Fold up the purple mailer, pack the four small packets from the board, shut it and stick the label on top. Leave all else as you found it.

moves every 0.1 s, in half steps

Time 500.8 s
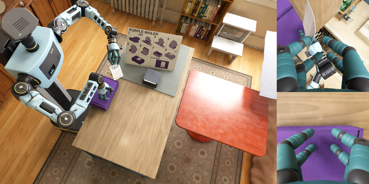C565 R460804382522597491464500407031t518476631i519524631m481524631r481477631e418752316 L474768428515545412566429475017t519505631i519471631m481493631r481516631e413742526

Rr500499500 Lt500493496i500513497m500510495r500488496
Lt500485491i500528491m500522486r500474488
L506502494t500477484i500539480m500533474r500464476
Rm500501501r500498501 Lt500481486i500533481m500531474r500466476
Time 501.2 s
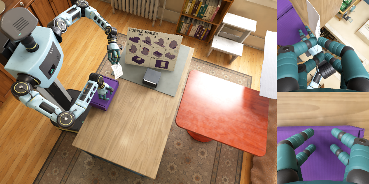C565 R460805382522597492464500407031t518476631i519524631m481523631r481477631e417752316 L474768428515545412566429475000t519496626i519485628m481498628r481508629e413743526

Lt500485491i500525487m500528480r500470481
hold
Rr500498501 Lt500486492
Rm500502501 L507502496t500486491i500526486m500529479r500470480
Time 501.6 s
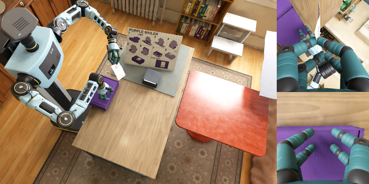C565 R460805382522597492464500407031t518476631i519524631m481523631r481477631e417752316 L474768428515545412566429475000t519495626i519485628m481498628r481508629e413743526

hold
Rr500497501
hold
Rm500503501
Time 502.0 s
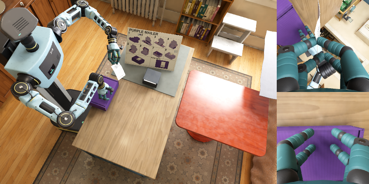C565 R460805382522597491464500407031t518476631i519524631m481523631r481477631e417752316 L474768428515545412566429475000t519495626i519485628m481498629r481508629e413743526

hold
hold
R511510494
R522510491
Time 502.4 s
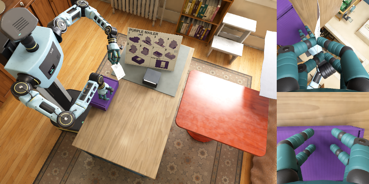C565 R461805382522597492464500407031t518476631i519524631m481523631r481477631e417752316 L474768428515545412566429475000t519495626i519485628m481498629r481508629e413743526

R539510485m500504501
R555510480m500503501r500496501
R570512476
R579512473r500497502
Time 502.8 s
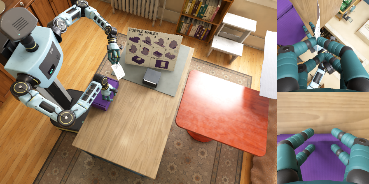C565 R467804380521597492464500407031t518476631i519524631m481525631r481476631e418751317 L474768428515545412566429475000t519495626i519485628m481498629r481508629e413743526

R583512471
R584514470
R580512471m500501501
R573504476m500499500r500499500
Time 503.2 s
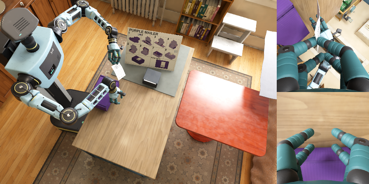C565 R481806375521597491464499407031t518476631i519524631m481526632r481474633e421750320 L475768428515545412566429475000t519495626i519485628m481498629r481508629e413743526

R556500482r500502499 L503500494
R542500485m500498499 L501502490
R528502491 L503508470504496498500
R517500494 L503512448507490496500
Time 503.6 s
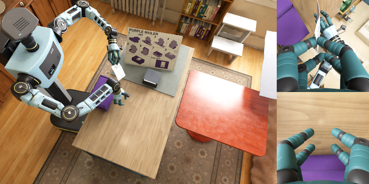C565 R487805373522597491464500407031t518476631i519524631m481524631r481475632e422749323 L474769426516546413566429475000t519495626i519485628m481498629r481508629e413743525

R508490497 L501516429510486493500
R501474496501500501500 L501514421511484491500t500485490i500529484m500531477r500468478
R478454485506498517500 L501516418512484490500t500483488i500532481m500533473r500465474
R457442470514498532500 L501516418512484490500
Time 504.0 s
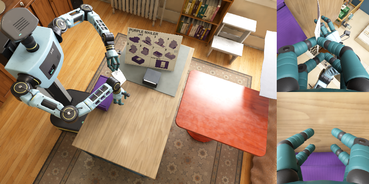C565 R487802373520598492465500406032t518476631i519524631m481524631r481475632e422747322 L474771416524550417565428475000t519495626i519485628m481499629r481508629e419747521

R448448445514498535500 L501516418510484490500i500532480m500533472
R453460422511498529500 L501514418510484490500
R459472406508500521500 L502514416510482490500
R465478403506500517500 L504516418512482490500
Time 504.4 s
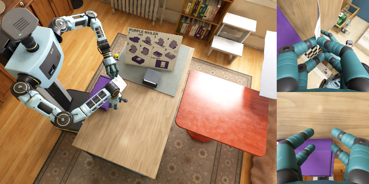C565 R478794362505600498465500406032t518476631i519524631m481524631r481475632e419744314 L474773404533554422563426476000t519495626i519485628m481499629r481508629e426754513

R476488427 L505516419511482488500
R488494458 L504516421510482490500e534536435
L502516422510482490500
L502516425511482491500
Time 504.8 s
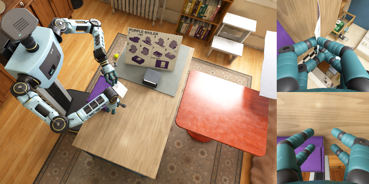C565 R475792354500600500465500406032t518476631i519524631m481524631r481475632e415744308 L475776390544556430561424477000t519495626i519485628m481499629r481508629e433761500

L501512443
hold
hold
hold
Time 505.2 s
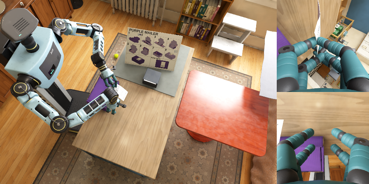C565 R475792353500600500465500406032t518476631i519524631m481524631r481475632e415744308 L475777385548557434560424478000t519495626i519485628m481499629r481508629e437764492

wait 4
R504504496 L503504497
hold
hold
hold
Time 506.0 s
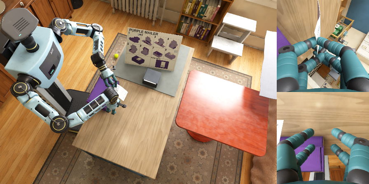C565 R475792353500600500465500406032t518476631i519524631m481524631r481475632e415744308 L475777385548557434560424478000t519495626i519485628m481499629r481508629e437765492

R468508516t500493500i500507500m500506500r500494500 L506502506
R429512534500500497500 L509500517
R398514549498500496500m500506500 L512498525
R385516554t500498500 L513498529
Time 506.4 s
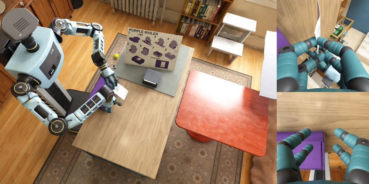C565 R466793358502600499465500406043t518470631i519530631m481529631r481471632e412745305 L475776387548557434560423478000t519495626i519485628m481499629r481508629e436764494

R381516555500500497500i500501500 L513498529
R381516555500500497500 L518498531
R381516555 L516498529
R384516558499500499500 L516496529
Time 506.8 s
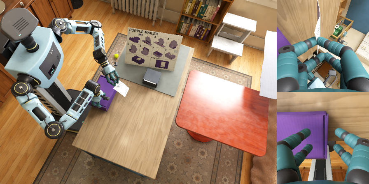C565 R447795367505600498465500406045t518470631i519530631m481530631r481470632e407747301 L477775392548557433560423478000t519495626i519485628m481499629r481508629e434762499

R386520576 L516498529
R391522595 L516496529
R394526612 L516498529
R403530617e566524599 L515498531
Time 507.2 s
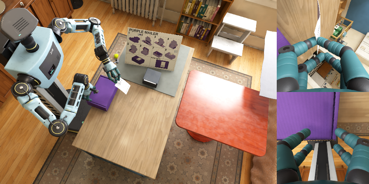C565 R431797378506600498465500406045t518470631i519530631m481531631r481470632e411752306 L479775397548557434560424478000t519495626i519485628m481499629r481508629e432760503

R431552616e564524610 L515498531
R465576610 L516496529
R501592581 L516496529
R524592550 L516496526
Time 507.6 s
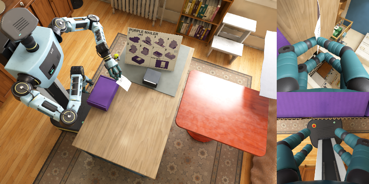C565 R421807398505600497465499406045t518470631i519530631m481531631r481470632e418757322 L481774403548557434560424478000t519495626i519485628m481499629r481508629e430757507

R534568519 L510498518
R537538502
R539516491 L504502501
R545508485
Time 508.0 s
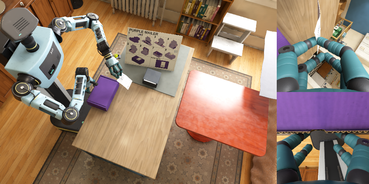C565 R425815401504600498465499406045t518470631i519530631m481531631r481470632e418759324 L482773405548557434560424478000t519495626i519485628m481499629r481508629e429756509

R555504480
R565504479
R574504474
R579504473
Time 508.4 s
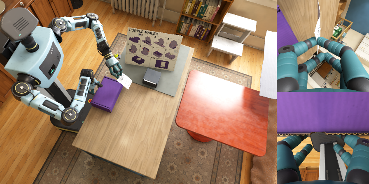C565 R435816398504600498465499406045t518470631i519530631m481531631r481470632e419757323 L482773406548557434560424478000t519495626i519485628m481499629r481508629e429756509

R579502473
R574502474
R565502479
R553502482
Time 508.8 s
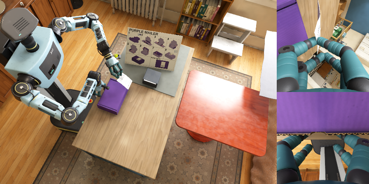C565 R447816394504600498465499406045t518470631i519530631m481531631r481470632e419755322 L482773406548557434560424478000t519495626i519485628m481499629r481508629e429756509

R541502486
R528500488t500505500i500495500m500495500r500506500
R504486487
R483464481t500505500
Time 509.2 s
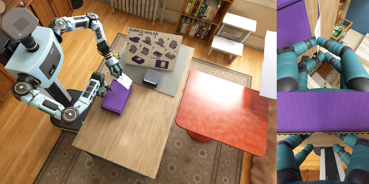C565 R452815392505600498465500406039t518473631i519528631m481528631r481473632e420754322 L482773406548557434560424478000t519495626i519485628m481499629r481508629e429756509

R469432457t500504499i500494499m500494499r500507498
R471412429t500514495i500479493m500479493r500522492
R499416411499500499500t500501500i500499500m500499500r500502500
R530436404499500499500i500503501m500503501r500496501 L503504491
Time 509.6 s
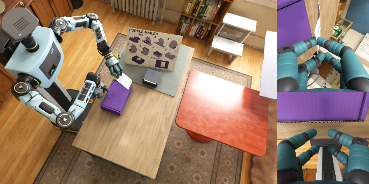C565 R448803384506600498465500406016t518482629i519515628m481515628r481487628e416749312 L482773406548557434560424478000t519495626i519485628m481499629r481508629e429756509

R556454404497500497500m500509503r500489503 L495508470e501498499
R568462405497500497500 L484514444e514512477
R571466405497500494500 L477516423
R577468405 L472518413
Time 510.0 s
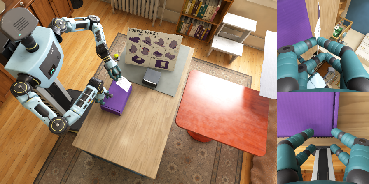C565 R457795369508600497465500406031t518476631i519524631m481524631r481477631e412744305 L480775399548557434561424478000t519495626i519485628m481499629r481508629e432758504

R598478406502500507500 L469518410
R615488411506500517500 L470516416
R595496435508500518500 L479512438
hold
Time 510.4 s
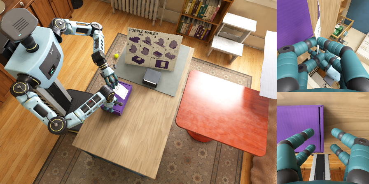C565 R472792355501600499465500406031t518476631i519524631m481524631r481476631e414741306 L475777386548558434561424478000t519495626i519485628m481499629r481508629e436764493

R524502487
R508502497 L498502493
hold
hold
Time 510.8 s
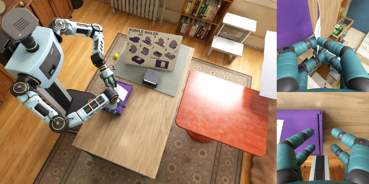C565 R475792353500600500466500406031t518476631i519524631m481524631r481476631e415741307 L474777385548557434560423478000t519495626i519485628m481499629r481508629e436765492

hold
Li501532479
L501506499
L497522500
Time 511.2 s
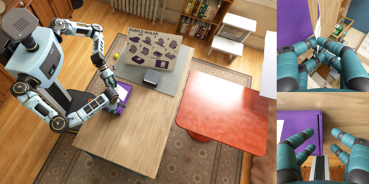C565 R475792353500600500465500406031t518476631i519524631m481524631r481476631e415741307 L474777385548557434560424478000t519495626i519485628m481499629r481508629e436765492

L492542503
L487556505
R506506503 L485560507
R516514535 L482560508
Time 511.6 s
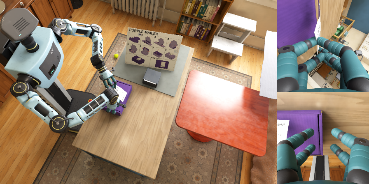C565 R475792353500600500465500406031t518476631i519524631m481524631r481476631e415741307 L473783385548557434560424478000t519495626i519485628m481499629r481508629e433768494

R527522570 L479558508e471512530
R538530599 L478558506504500507500e478508526
R542534612 L479560508505500513500e482504522
R541542616 L483554506505500513500
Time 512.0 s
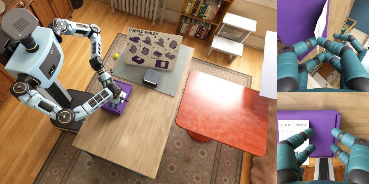C565 R479795367499600500465500406031t518476631i519524631m481524631r481476631e422742318 L469793387547559434562425477000t519495626i519485628m481499629r481508629e430770496

R537546612 L489544503503500508500
R526544583 L493528499
R517538546
R509534517
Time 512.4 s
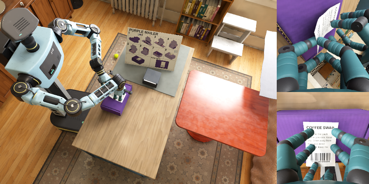C565 R484802381499600500465500406032t518476631i519524631m481524631r481476631e426745332 L467798388544561435565428476000t519495626i519485628m481499629r481508629e429771496

R506530503
R504526498 L503504497t499484489i501532479
R504522498 Li501532479
R504520498 Li501532479
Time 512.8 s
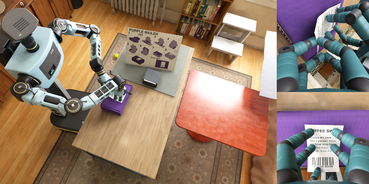C565 R484805382500600501466500406032t518476631i519524631m481524631r481477630e426746333 L467798388544562435565428476000t519495627i519485628m481499629r481508629e429771496

R504522498 Li501532479
R504522498r500499501
hold
hold
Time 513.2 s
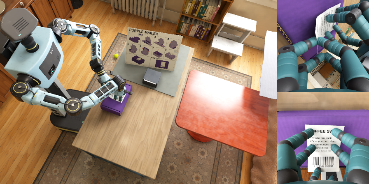C565 R484806382500600501466501406031t518476631i519524631m481524631r481477630e426746334 L467799388544562435565428476000t518495627i519485628m481499629r481508629e429771496

Rr500498502 Lt500487492i501526486m500527481r500472482
Lt500495497i500509496m500510494r500490495
Rm500499501 Lt500501500i500499500m500499500r500501500
Rr500497502 Lt500503500i500497500m500497500r500503500
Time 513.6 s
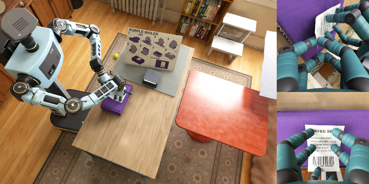C565 R484806382500600501466501406031t518477631i519524631m481525631r481477631e426746334 L467799388544562435565428476000t519496627i519484629m481498629r481509630e429771496

Rt500499501 Lt500505500i500496500m500495500r500505500
Ri500500501r500496502 Lt500517503i500490501m500489501r500506501
Rt500498501 Lt500517503i500489501m500489501r500504501
Lt500514503i500488501m500491502r500503501
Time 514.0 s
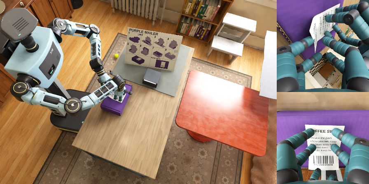C565 R484806382500600501466501406031t518477631i519524631m481524631r481477631e426746334 L467798388545561435565428476019t519510629i519475630m481489630r481515630e429771496

Rr500495501 Li500491501m500494501r500502501
Lt500503501i500493500
Li500495500
Ri500500501m500499500
